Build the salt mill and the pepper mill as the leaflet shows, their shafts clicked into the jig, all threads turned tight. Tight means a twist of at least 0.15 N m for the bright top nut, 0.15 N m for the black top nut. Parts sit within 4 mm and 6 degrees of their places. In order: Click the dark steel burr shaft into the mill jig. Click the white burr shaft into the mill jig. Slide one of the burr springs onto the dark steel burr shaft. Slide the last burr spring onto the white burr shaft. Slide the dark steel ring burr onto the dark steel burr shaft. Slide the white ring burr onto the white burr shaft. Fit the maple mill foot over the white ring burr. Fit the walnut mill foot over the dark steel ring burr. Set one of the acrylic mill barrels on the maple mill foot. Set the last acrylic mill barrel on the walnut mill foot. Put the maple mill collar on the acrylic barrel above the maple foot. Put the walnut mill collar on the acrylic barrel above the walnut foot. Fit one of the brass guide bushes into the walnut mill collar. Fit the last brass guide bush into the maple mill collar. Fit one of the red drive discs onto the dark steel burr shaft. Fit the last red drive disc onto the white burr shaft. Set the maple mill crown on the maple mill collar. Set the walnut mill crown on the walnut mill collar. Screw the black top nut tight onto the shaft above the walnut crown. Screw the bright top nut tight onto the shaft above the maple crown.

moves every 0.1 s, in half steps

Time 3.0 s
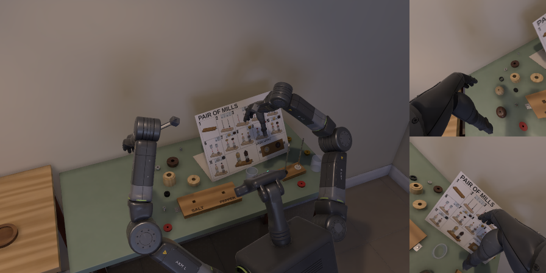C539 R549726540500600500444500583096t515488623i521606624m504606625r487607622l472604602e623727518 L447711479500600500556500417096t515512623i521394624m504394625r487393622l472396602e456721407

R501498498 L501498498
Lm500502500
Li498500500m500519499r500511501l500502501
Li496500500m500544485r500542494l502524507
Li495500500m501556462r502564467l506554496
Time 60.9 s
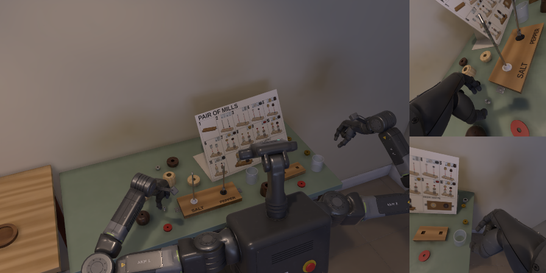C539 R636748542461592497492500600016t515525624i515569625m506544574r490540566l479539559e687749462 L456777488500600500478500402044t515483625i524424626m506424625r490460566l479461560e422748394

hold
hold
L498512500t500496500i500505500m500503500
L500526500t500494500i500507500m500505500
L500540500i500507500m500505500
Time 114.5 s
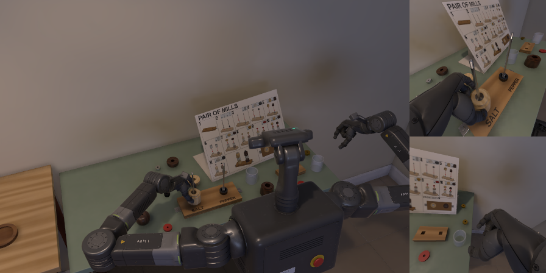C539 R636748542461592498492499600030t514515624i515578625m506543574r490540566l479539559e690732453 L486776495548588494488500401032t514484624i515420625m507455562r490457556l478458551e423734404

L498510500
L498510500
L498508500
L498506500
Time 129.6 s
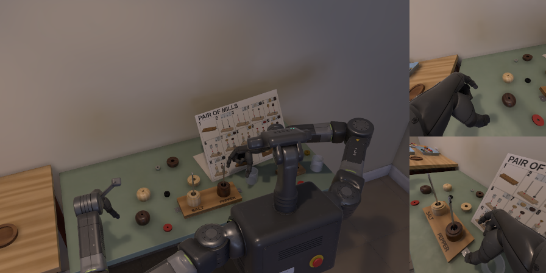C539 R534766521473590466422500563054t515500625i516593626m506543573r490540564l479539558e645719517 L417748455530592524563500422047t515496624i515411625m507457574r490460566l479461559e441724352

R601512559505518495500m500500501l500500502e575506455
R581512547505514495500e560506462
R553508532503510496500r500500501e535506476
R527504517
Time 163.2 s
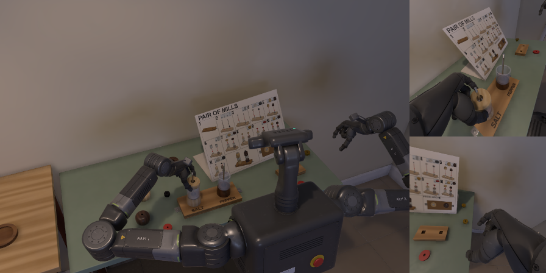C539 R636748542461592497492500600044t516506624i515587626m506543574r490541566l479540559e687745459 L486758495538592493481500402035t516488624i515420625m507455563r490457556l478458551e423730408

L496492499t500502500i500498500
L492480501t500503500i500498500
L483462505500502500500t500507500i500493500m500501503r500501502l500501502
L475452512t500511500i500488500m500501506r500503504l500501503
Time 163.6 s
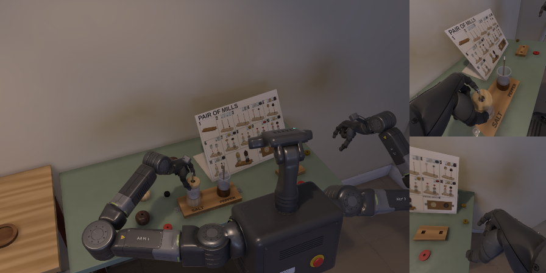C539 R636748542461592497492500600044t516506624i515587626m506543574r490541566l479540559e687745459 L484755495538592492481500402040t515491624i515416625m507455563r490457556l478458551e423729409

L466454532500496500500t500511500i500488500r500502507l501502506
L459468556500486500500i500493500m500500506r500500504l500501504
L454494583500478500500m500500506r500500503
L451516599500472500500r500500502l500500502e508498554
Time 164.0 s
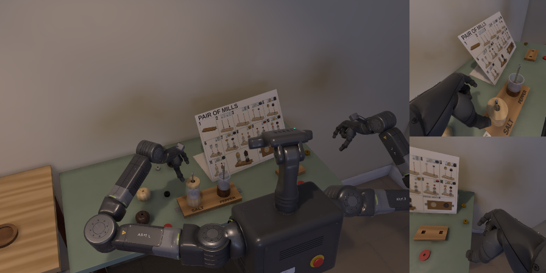C539 R636748542461592497492500600044t516506624i515587626m506543574r490541566l479540559e687745459 L477749505538592495487500401056t515502624i515405626m507456571r490459562l478460556e424728415

L453538603500468500500
L453550601500468500500r500500502
L453560599502468500500r500500502l501500501
L454566595502470500500
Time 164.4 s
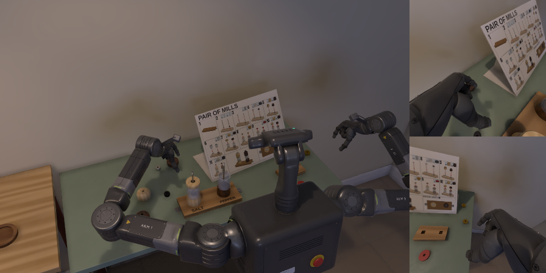C539 R636748542461592497492500600044t516506624i515587626m506543574r490541566l479540559e687745459 L468758525539592502507499400057t515502624i515405626m507456574r490459565l478460558e427730426

L454568593502470500500l500500501
L456570594502470500500l500501501e525520562
L457566592502470500500e529518562
L460560586502472500500e531516563
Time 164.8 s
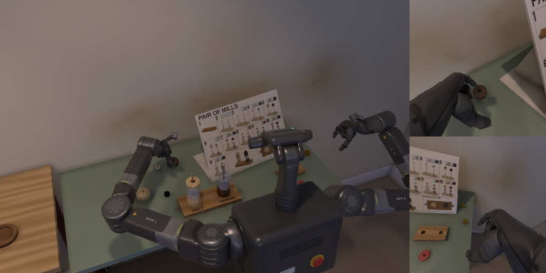C539 R636748542461592497492500600044t516506624i515587626m506543574r490541566l479540559e687745459 L460770543538592510526499403057t515502624i515405626m507456574r490459566l478461559e431734438

L467546567500478502500
L478530545502484502500
L488512522
L495504507502496500500
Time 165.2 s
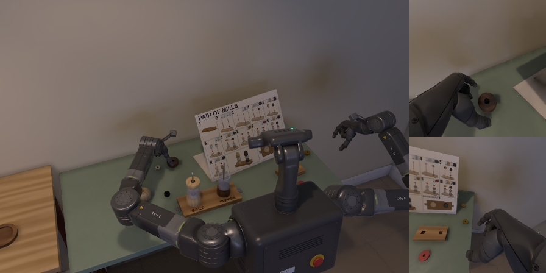C539 R636748542461592497492500600044t516506624i515587626m506543574r490541566l479540559e687745459 L456777553536592514537500407057t515502624i515405626m507456574r490459566l478461559e435736445

hold
hold
hold
L504510499t499494500i500504500
L508522501
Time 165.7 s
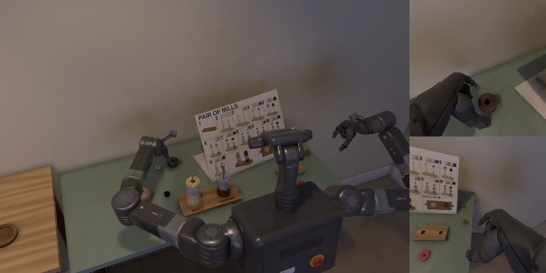C539 R636748542461592497492500600044t516506624i515587626m506543574r490541566l479540559e687745459 L456778554536592514537500407055t515501624i515406626m507456574r490459566l479461559e436736446

L514536503i500504500
L515540505t500495500i500504500
L514536503t500495500i500504500
L510524502t500495500i500504500
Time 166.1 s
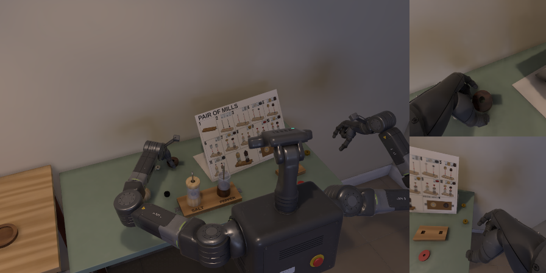C539 R636748542461592497492500600044t516506624i515587626m506543574r490541566l479540559e687745459 L459785555536592514537500407045t515494624i515411626m507456574r490459566l479461559e437740447

L504510499t500495500i500504500
Lt500496500i500504500
Lt500496500i500504500
L498498498t500496500i500504500
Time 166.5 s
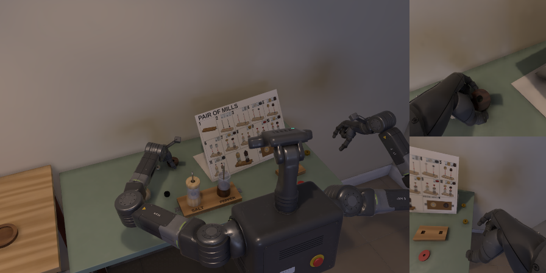C539 R636748542461592497492500600044t516506624i515587626m506543574r490541566l479540559e687745459 L459787555536592514537500407038t515489624i515416626m507456574r490459566l479461559e437741447

Li500504500
Lt500497500i500505500
Lt500497500i500505500
Lt501500500i500501500
Lt501495500i501504500m500500499
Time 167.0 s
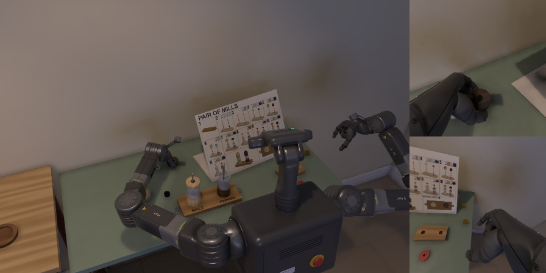C539 R636748542461592497492500600044t516506624i515587626m506543574r490541566l479540559e687745459 L459787555536592514537500407034t515487624i515420626m507456574r490459566l479461559e437741447

Lt501490499i501509499m500500497r500500497l501500498
Lt500488499i501511499
L498492498m500500497l501499497
L498484498t500488498i501513498m500500497r500500497
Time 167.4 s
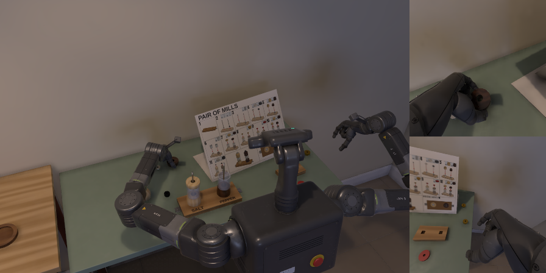C539 R636748542461592497492500600044t516506624i515587626m506543574r490541566l479540559e687745459 L459787555536592514537500407032t515485624i515421626m507456571r490459563l479461557e437741447

L503466494m500500497l500500498
L510446488500502500500m500500497r500500497l500500498
L525428476500508500500
L541414463500512500500i501511499m500500497r500500497l500499498e484460479
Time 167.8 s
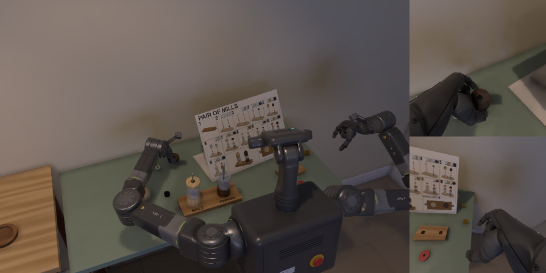C539 R636748542461592497492500600044t516506624i515587626m506543574r490541566l479540559e687745459 L461778553536592514535500406032t514486624i515421625m507456567r490459560l479460554e436737446

L558410450500516500500e482458476
L567408443500516500500t502487499m500500497r500499497l500499498e484458477
L570412440500516500500e487464479
L574410438500516498500e491462484
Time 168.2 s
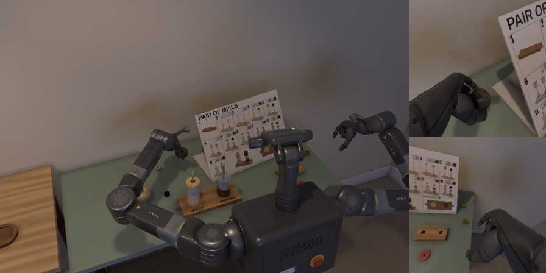C539 R636748542461592497492500600044t516506624i515587626m506543574r490541566l479540559e687745459 L473762544537592510526500403032t515485624i515421626m507456564r491459557l479459552e433730442

L577416437498516498500t501488499m500499499r499499499l500499499
L577422435498516500500
L579424433500516500500
L582428432500516500500
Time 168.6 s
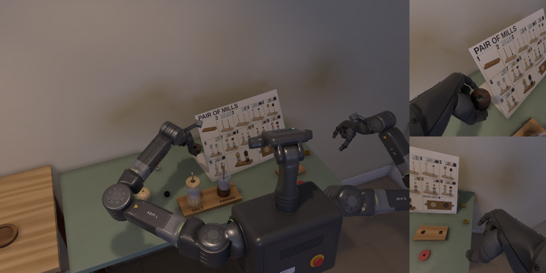C539 R636748542461592497492500600044t516506624i515587626m506543574r490541566l479540559e687745459 L488746531538592506516500401032t515485624i515421626m507455563r490458556l478458551e432723440

L582436430500514498500
L587442424498516500500e506464503
L585456422498516500500e506468503
L585470422498518500500e504474503
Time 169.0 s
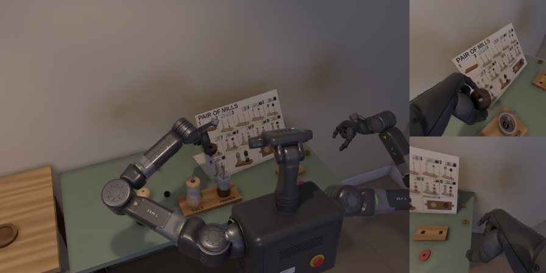C539 R636748542461592497492500600044t516506624i515587626m506543574r490541566l479540559e687745459 L505735518538592503506500400032t515485624i515421626m507455563r490458556l478458551e433717440

L569492431500516498500e506484503
L550510450500512498500e502498502
L526520470
L510520488
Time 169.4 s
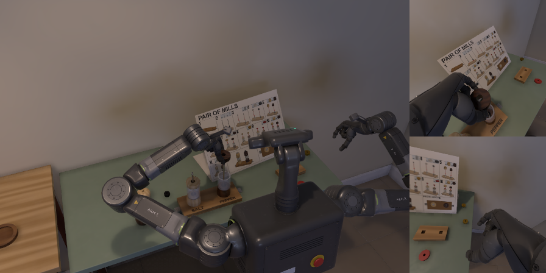C539 R636748542461592497492500600044t516506624i515587626m506543574r490541566l479540559e687745459 L516736507539592500498500400032t515485624i515421626m507455563r490458556l478458551e433716440

L501512496
hold
L498502500
L498500500
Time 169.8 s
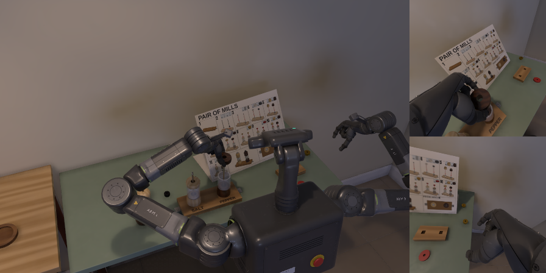C539 R636748542461592497492500600044t516506624i515587626m506543574r490541566l479540559e687745459 L516738507539592499498500400032t515485624i515421626m507455563r490458556l478458551e433717440

hold
hold
L498506498
L498516498
L498540498
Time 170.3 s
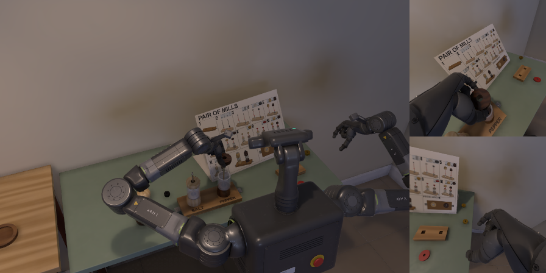C539 R636748542461592497492500600044t516506624i515587626m506543574r490541566l479540559e687745459 L516740507539592499498500400032t515485624i515421626m507455563r490458556l478458551e433718440

L498560498
L499572496
L498568498
L498550498
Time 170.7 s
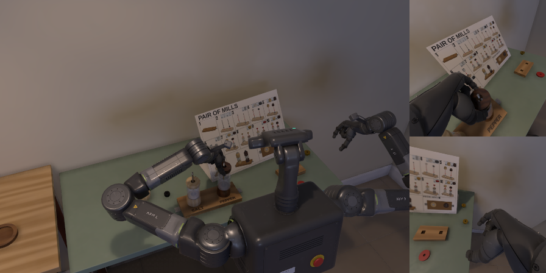C539 R636748542461592497492500600044t516506624i515587626m506543574r490541566l479540559e687745459 L516752507539592499498500400032t515485624i515421626m507455563r490458556l478458551e432724439

L498530500
L498510500
L498504498
L498500498
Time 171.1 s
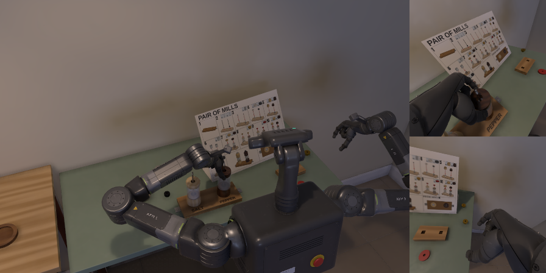C539 R636748542461592497492500600044t516506624i515587626m506543574r490541566l479540559e687745459 L516756507539592499498500400032t515485624i515421626m507455563r490458556l478458551e431726439

hold
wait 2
L498502500
L498506498
L498510498
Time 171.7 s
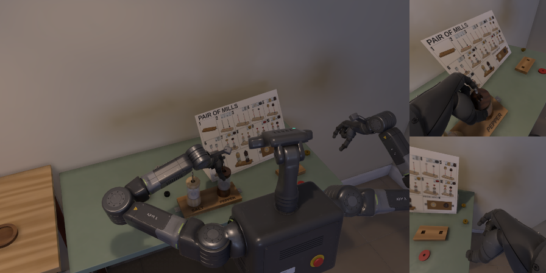C539 R636748542461592497492500600044t516506624i515587626m506543574r490541566l479540559e687745459 L516757507539592499498500400032t515485624i515421626m507455563r490458556l478458551e431727439

L498510498
L498508500
L498504500t500488498i501513498r500499499
hold
hold
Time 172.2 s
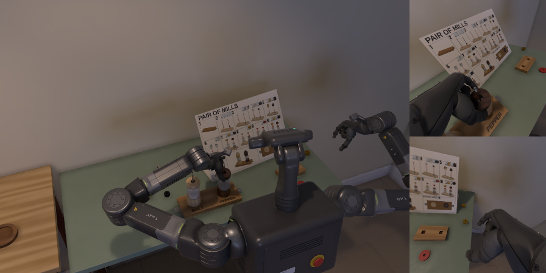C539 R636748542461592497492500600044t516506624i515587626m506543574r490541566l479540559e687745459 L516758507539592499498500400032t515485624i515421625m507455563r490457556l478458551e431728438

hold
R492508509t500503500i500498500 L498500498500498500500t500491499i501509499
R486522522500502500500t500505500i500496500 L498498498500494500500t500497500i500503500
R472546544500504500500 Lt500501500i500499500
R462564562500508500500t500504500i500496500 L498498500t500501500i500499500
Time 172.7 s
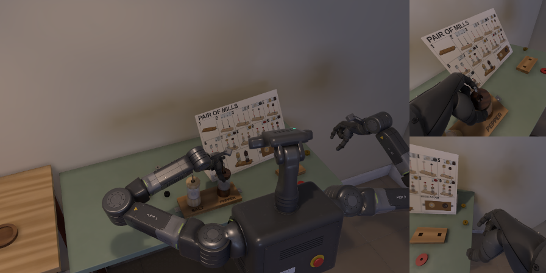C539 R634752546461592497493500600039t516510624i515584626m506543574r490541566l479540559e688744461 L516758507539592500501500400034t515486624i515420625m507455563r490457556l478458551e431728439

R456578575500508500500t500504500i500496500 L494492499t500502500i500498500e499488496
R453582581500510500500t499501500i499499500 L490482500t500502500i500498500
R455580579502510500500t500503500i500497500 L482464499500502500500t500506500i500495500m500501502r500501501l500501501
R456576573502508500500t500499500i499500500 L474452495t500508500i500492500m500501505r500501502l500500503
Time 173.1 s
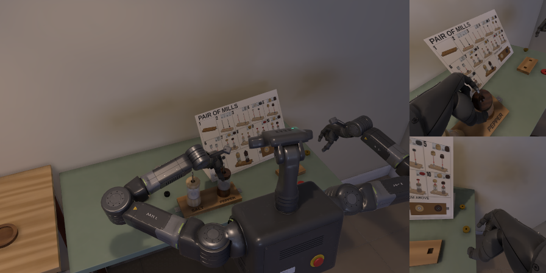C539 R626768561461592499499501600034t515513624i515581626m506543574r490541566l479540559e686734470 L515756507539592500501500400038t515489624i515417625m507455563r490457556l478458551e431725438

R467560557502506500500 L460442487m500502507r500502506l501502505
R477540538i500501500 L443444475500496500500m500501507r500501504l500501503
R489518518502504500500 L424448462500488500500m500500506l501502505
R493504505 L412454449500484500500r500502503
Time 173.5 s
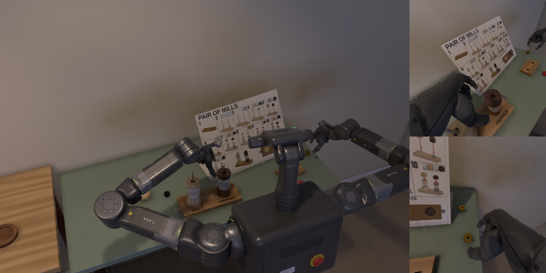C539 R621777570461592500501501600035t515512624i515581626m506543574r490541566l479540559e683728479 L505745503539592501503500400047t515496624i515411625m507457572r490459561l478460556e427722428

L405458444500480500500r500502503l501501503
R498496498 L401464441500480500500r500501503
L399468443500478500500m500500501r500500502l500500501
L397472441500478500500
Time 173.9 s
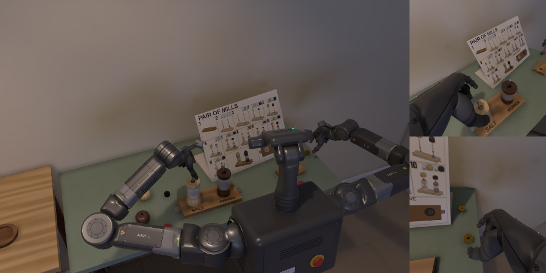C539 R621777570461592501502500600035t515512624i515581626m506543574r490541566l479540559e683728479 L486738493539592507517500401048t515496624i515411625m507456574r490461564l479461559e423722408

L399476441500478500500r500499501
L397480441500480500500r500499501
L395482442498478502500r500499501
L395484442498478502500
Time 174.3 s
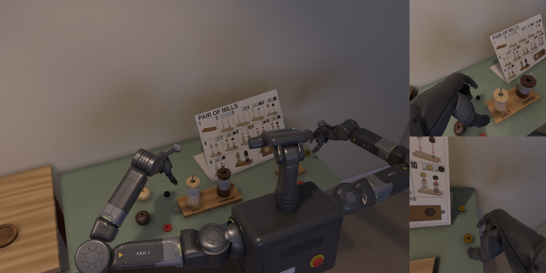C539 R621777569461592501502500600035t515512624i515581626m506543574r490541566l479540559e683728479 L467734482537592512531500405048t515496624i515411625m507456574r490460565l478461560e425724388

L397486442498478500500
L397488441500478500500
L397488441500478500500
L395486440500478500500e524510437
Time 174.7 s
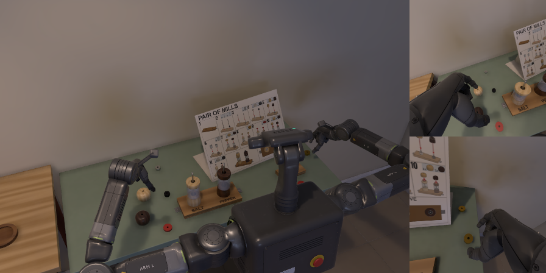C539 R621777569461592501502500600035t515512624i515581626m506543574r490541566l479540559e683728479 L447732471535592517544500410048t515496624i515411625m507456574r490460566l478461560e429725372

L395486442500478500500e521514451
L397486442500478502500
L402486446500480502500
L408486449500480500500
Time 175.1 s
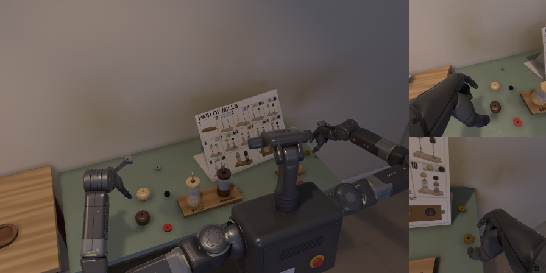C539 R621777569461592501502500600035t515512624i515581626m506543574r490541566l479540559e683729479 L427730460532592522556500417048t515496624i515411625m507456574r490460566l478461560e433728363

L430488461500484500500
L454492475498490500500
L477494490
hold
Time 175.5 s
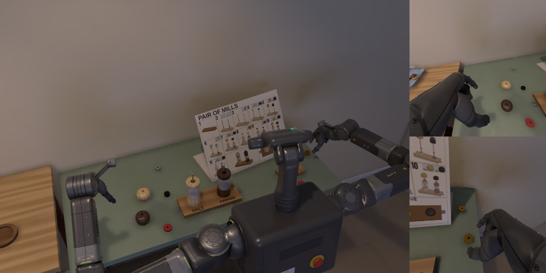C539 R621777569461592501502500600035t515512624i515581626m506543574r490541566l479540559e683729479 L417728455531592524562500422048t515496624i515411625m507456574r490460566l478461560e434728361

hold
L500500500
hold
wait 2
R502500502 L502500502
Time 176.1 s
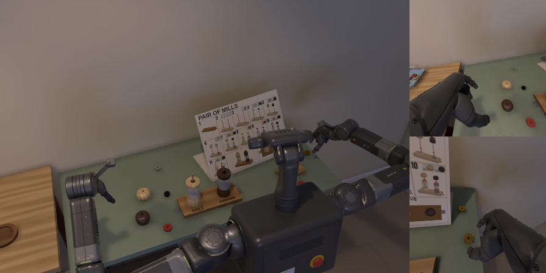C539 R621777569461592501502500600035t515512624i515581626m506543574r490541566l479540559e683729479 L417728454531592524562499422048t515496624i515411625m507456574r490460566l478461560e434728361

hold
hold
R500500502 L500498502
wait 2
R496510501t500505500i500495500
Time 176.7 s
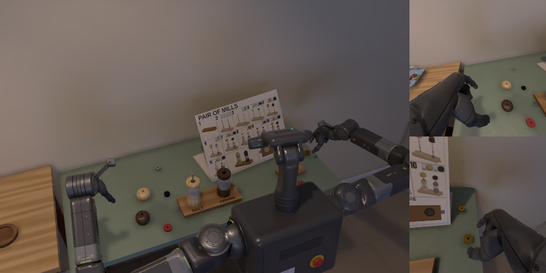C539 R621777570461592501502500600035t515512624i515581626m506543574r490541566l479540559e683728479 L417728455531592524562499422048t515496624i515411625m507456574r490460566l478461560e434728361

R489524502
R484536501t500505500i500495500
R481542503t500504500i500494500
R484536501t500504500i500494500
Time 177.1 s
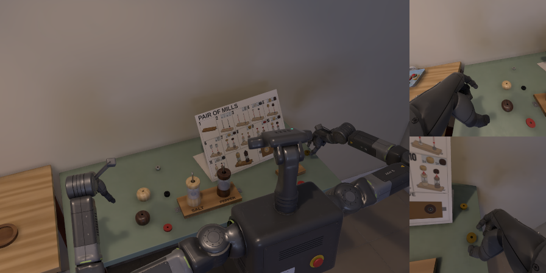C539 R618783570461592501502500600027t515517624i515575626m506543574r490541566l479540559e682728481 L417728455531592524562499422048t515496624i515411625m507456574r490460566l478461560e434728361

R487526502t500504500i500494500
Rt500504500i500494500
Rt500504500i500494500
Rt499504500i500494500
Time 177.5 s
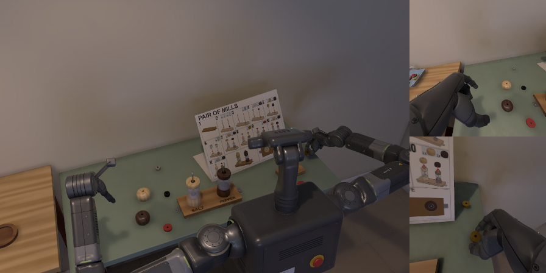C539 R617786570461592501502500600019t515522624i515568626m507543574r490541566l479540559e681727483 L417728455531592524562499422048t515496624i515411625m507456574r490460566l478461560e434728361

Rt499504500i500493500
Rt500504500i501493500
Rt500505500i501493500
R500500500t501504499i501495498
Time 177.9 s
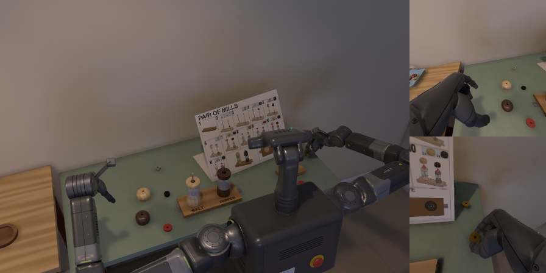C539 R617786570461592501502500600014t515524625i516562627m507543574r490541566l479540559e681727483 L417728455531592524562499422048t515496624i515411625m507456574r490460566l478461560e434728361

Rt501510498i501491497m500500498r500500498l500500499
Rt502515496i502486495m500500497r500500497l500500497
Rt501515496i502486495
Rt501516496i502484495m500500497r500500497
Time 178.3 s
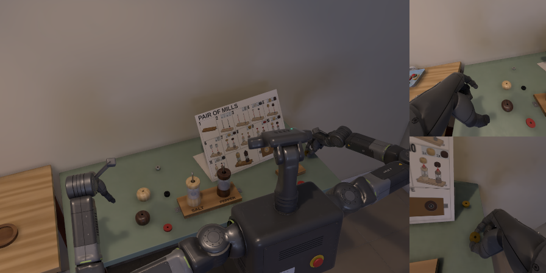C539 R617787570461592501502500600012t515526624i516561626m507543571r490541563l479540557e681727483 L417728455531592524562499422048t515496624i515411625m507456574r490460566l478461560e434728361

R500494502m500500497r500500497l501501498
R500486502m500500497l501501498
R496472499m500500497r500500497l501501498
R489456492m500500497l500500498
